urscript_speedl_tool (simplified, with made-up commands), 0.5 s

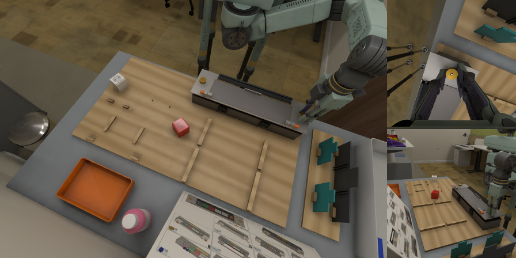R 395 515 304, 0 100 0, -1 0 -100, 24. Base. Camera 624, 3 90 42, 100 -4 0

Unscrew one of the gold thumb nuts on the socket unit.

speedl(in_tool([0.000, 0.001, 0.000, -0.01, -0.01, -1.69]), a=5)
rq_move(187)
set_base([0.000, 0.000, 0.000])
